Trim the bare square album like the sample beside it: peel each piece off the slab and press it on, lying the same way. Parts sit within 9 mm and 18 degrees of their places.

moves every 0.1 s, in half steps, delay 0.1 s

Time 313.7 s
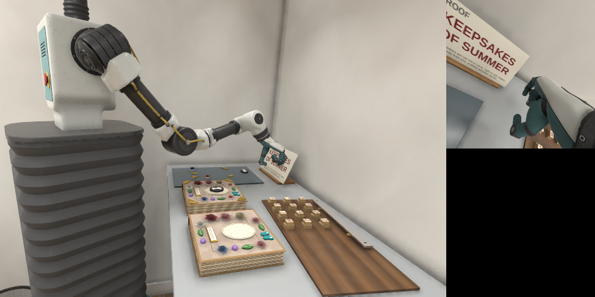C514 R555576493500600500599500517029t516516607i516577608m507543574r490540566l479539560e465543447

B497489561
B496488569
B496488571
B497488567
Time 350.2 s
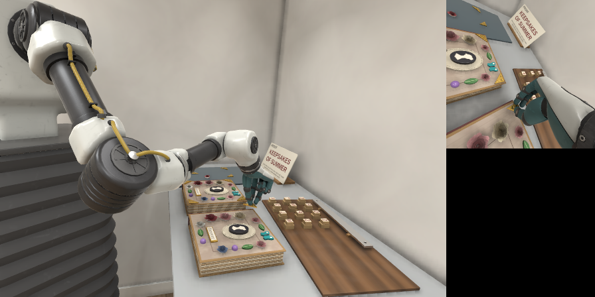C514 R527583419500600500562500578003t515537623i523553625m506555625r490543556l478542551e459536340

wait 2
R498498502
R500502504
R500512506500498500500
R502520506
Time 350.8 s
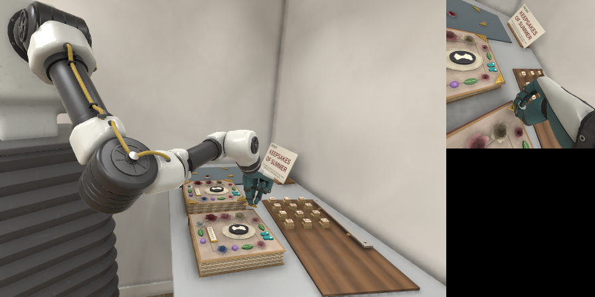C514 R527583420500600500562500578003t515537623i523553625m506555625r490543556l478542551e459537340

R500522504
R498520502
R498516500
R498512502
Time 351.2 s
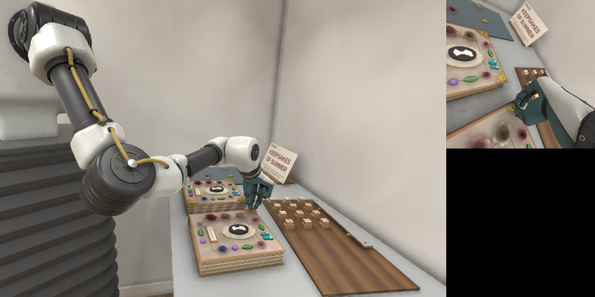C514 R528588420500600500561500579003t515537623i523553625m506555625r490543556l478542551e457540343

R498510502
R498510500t502509497i499496498m500496498
Rt502511497m500495498
Rt502512496i499495498
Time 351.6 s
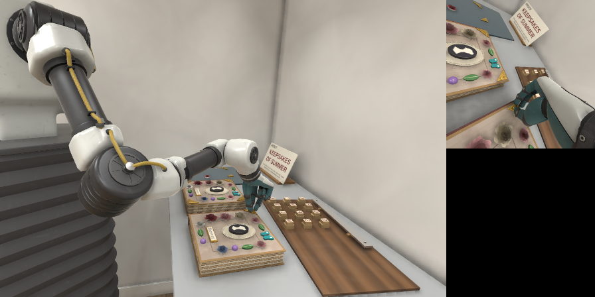C514 R528589420501600501561499579003t514536623i523553624m506555624r490543556l478542551e457541344

Rm500494497
hold
Rm500495497
R498506500t502508498i499498499m500497499r500499502l500499501
R498502500t501501500i500504500m500503500r500499504l501498505
R498496502t500496501i501508501m500506501r500497507
R500490502t500492502i501511501m500509501r500498508l501499507
R500474504500504500500t500487502i500512501m500510501
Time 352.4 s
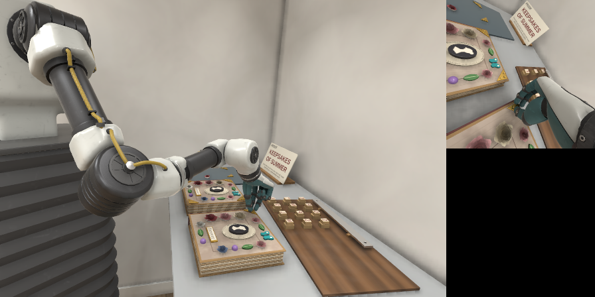C514 R528589420500600500561500579008t515536623i524558625m506559625r490541561l479540556e457540343

R504458508500508500500t500491501l500499502
R511452516500520500500t500496500i500504500l500500501
R519456521500534500500
R519470529500544500500
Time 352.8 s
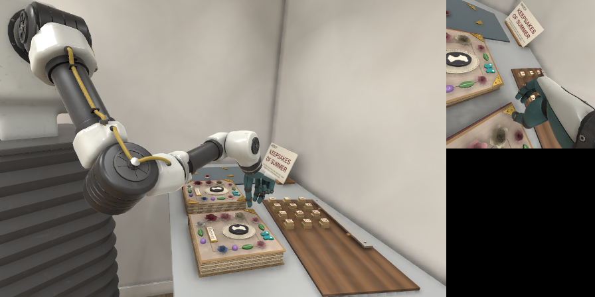C514 R529582421500600500566500575027t515525625i524568625m506567626r490540566l479539559e459540344

R519480535498548500500t500501500
R517488537498548500500
R516492539498548500500
R510494540500550500500
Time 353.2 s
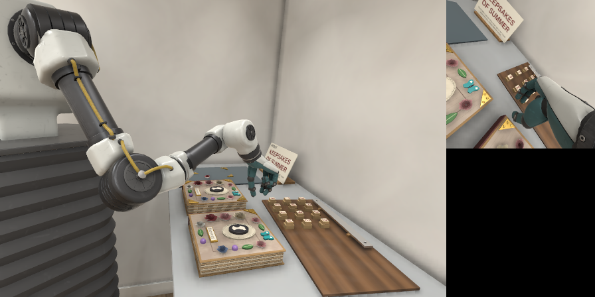C514 R534578428499600500589500546026t515526625i524568625m506567626r490540566l479539559e455550366

R504492542500550500500
R498492546500550500500
R494492548498550500500
R488492551498550500500
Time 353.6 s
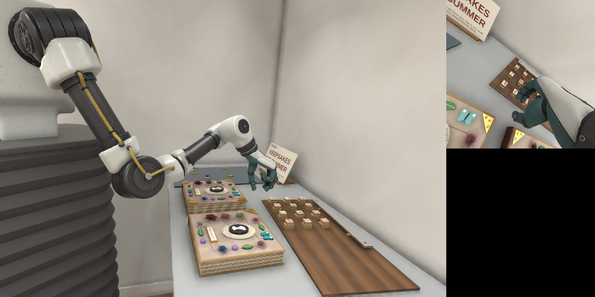C514 R535577436499600501599501517026t515527625i524568625m506567626r490540566l479539559e452553382

R484492551498550498500
R478492551498550498500
R472492553500550500500
R466490555500552500500
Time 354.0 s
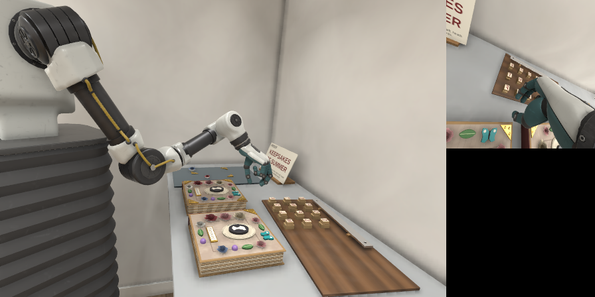C514 R532576446499600500598501482026t515527625i524568625m506567626r490540566l479539559e447551403

R462490556500550500500
R458490554500548500500
R458492550500544500500
R465494537500534500500
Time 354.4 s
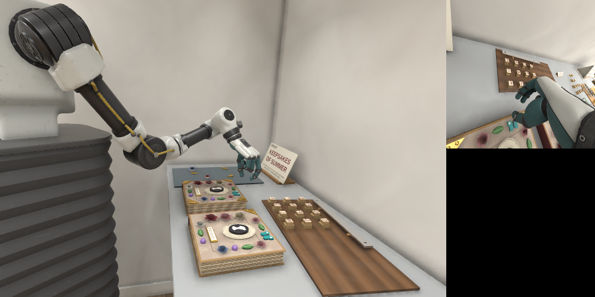C514 R525575457499600501586501449026t515527625i524568625m506567626r490540566l479539559e444546419

R477494523500520500500
R486496509500510500500
hold
hold
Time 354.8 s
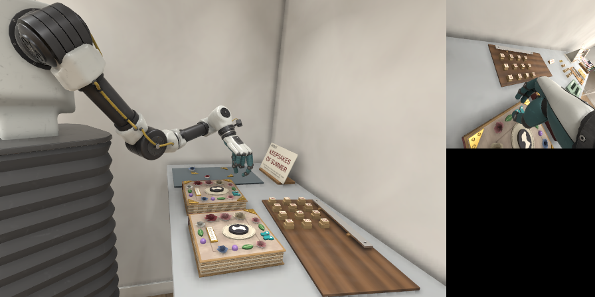C514 R520574463500600501576501435026t515527625i524568625m506567626r490540566l479539559e443542426

R498496500
hold
B502500503
B509502510
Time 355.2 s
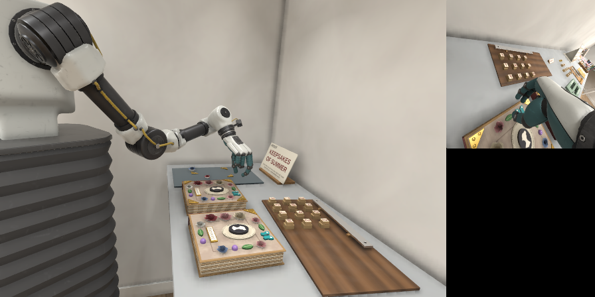C514 R520574463500600501576501435026t515527625i524568625m506567626r490540566l479539559e443541426

B520504520
B530507530
B537509537
B541510542
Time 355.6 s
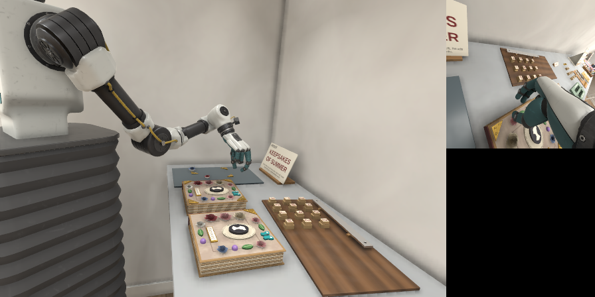C514 R520574479500600501580501440026t515527625i524568625m506567626r490540566l479539559e445541436

B542510542
B539509540
B534508535
B525506527
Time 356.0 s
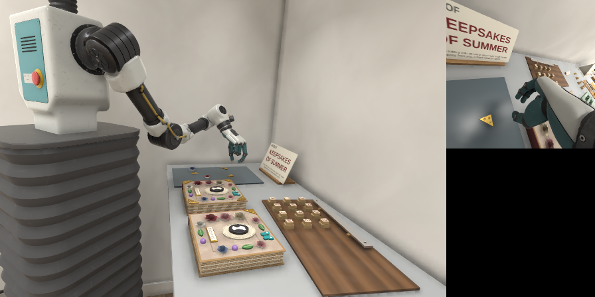C514 R519575513499600500586501450026t515527625i524568625m506567626r490540566l479539559e449541459

B516504517
hold
hold
hold
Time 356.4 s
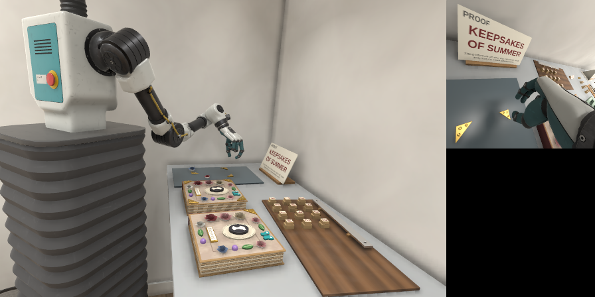C514 R516575524499600500588501453026t515527625i524568625m506567626r490540566l479539559e449542469

hold
hold
hold
hold
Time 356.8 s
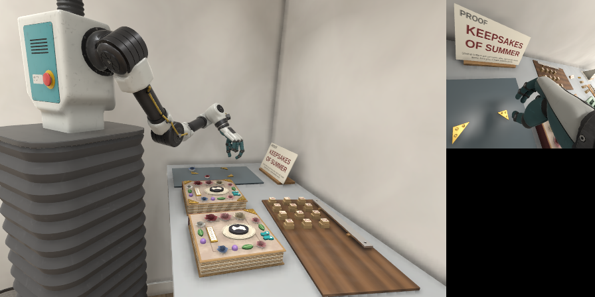C514 R517574523499600501588501453026t515527625i524568625m506567626r490540566l479539559e449541469

hold
hold
R496502496500506500500
R494512496500512500500
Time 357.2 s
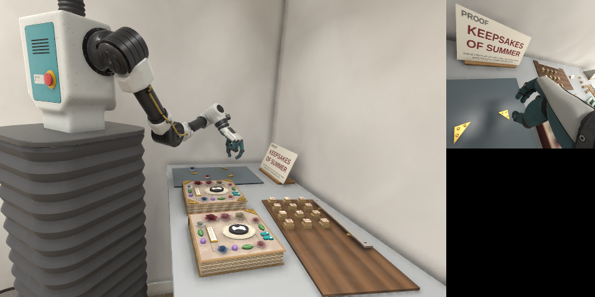C514 R516574523499600501588501453026t515527625i524568625m506567626r490540566l479539559e449542470

R492528494500520498500
R492540492500526498500
R492550492498526500500
R494550494500518500500
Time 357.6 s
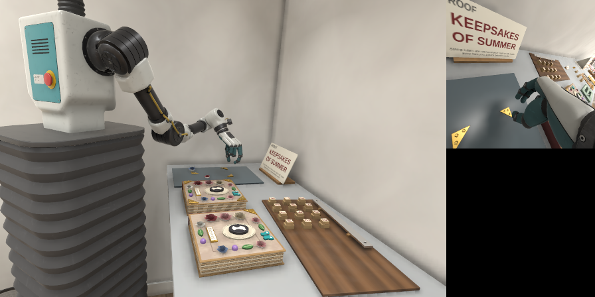C514 R515581522500600500580500440026t515527625i524568625m506567626r490540566l479539559e449541470

R496542496500508500500
R496528498
R498512500
R496502500
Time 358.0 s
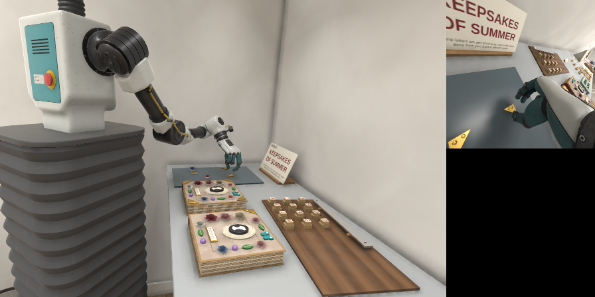C514 R515590521500600500577500436026t515527625i524568625m506567626r490540566l479539559e450540471

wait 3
R498496498
hold
R498496496
hold
hold
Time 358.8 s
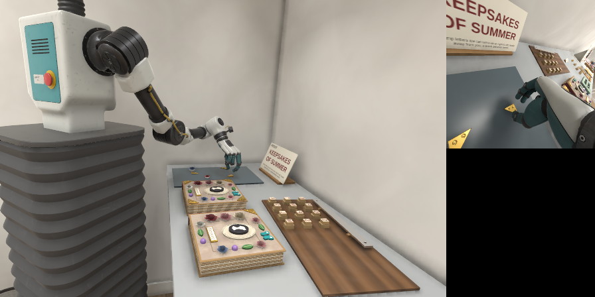C514 R515590521500600500577500436026t515527625i524568625m506567626r490540566l479539559e450540471

hold
R498508498
R498518496
R498526496
R498526498
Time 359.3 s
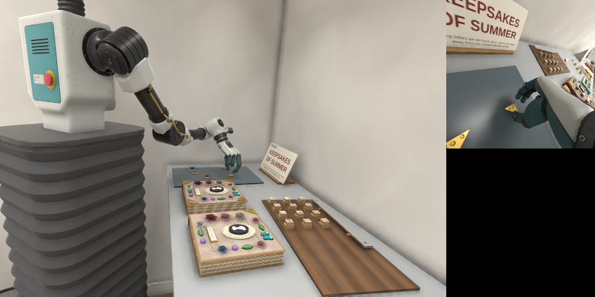C514 R515592521500600500577500436026t515527625i524568625m506567626r490540566l479539559e450541470

R496520498
R496512500
hold
hold
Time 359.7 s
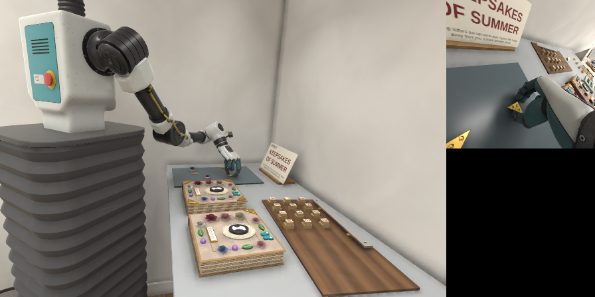C514 R515597521500600500577500436026t515527625i524568625m506567626r490540566l479539559e450540470

hold
Rt500506500i500495500m500495500
hold
Rt500506500i500495500m500494500
R498498498t500506500i500495500m500494500
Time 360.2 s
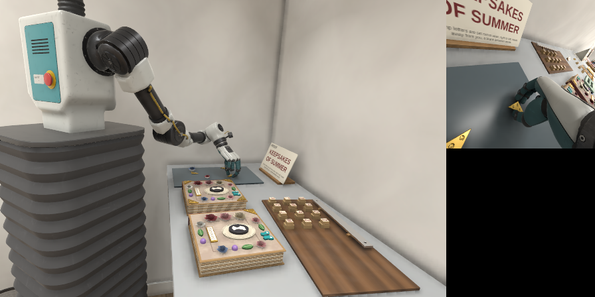C514 R515597521500600500577500436017t515531625i524563625m506563626r490540566l479539559e450540470

Rt500503500i500495500m500494500
Rt500500499i500495500m500494500
Ri500494500m500499499
Ri500494500
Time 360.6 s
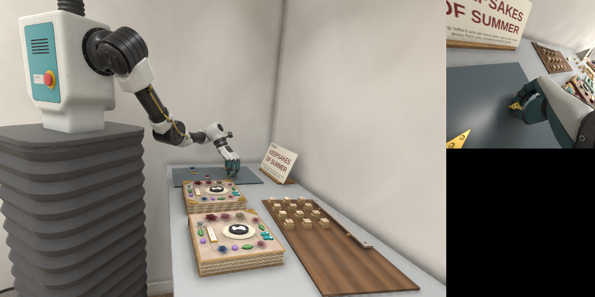C514 R515597521500600500577500436011t515532625i524559626m506558626r490540566l479539559e450541470

Ri499493500
Rt501504500i499497499m500498500
Rt501508498i498496498m500496499r500500499l500500499
Rt501508498r500500498l500500498
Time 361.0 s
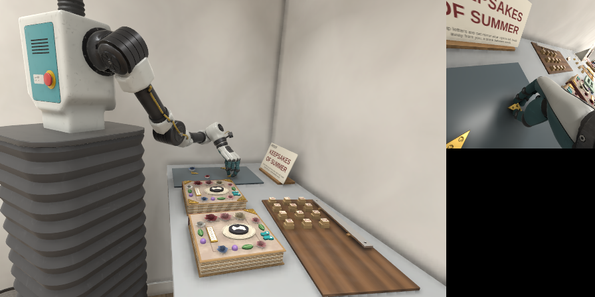C514 R515597520500600500577500436010t515531624i524555627m506558625r490540566l479539559e451540470

Rt501508498i499495498m500495499r500500497l501500497
Rt501506498i499495498m500495498r500500497
Rt501506499m500494498r500500497l501501498
Rt501507498i499496498l500501498
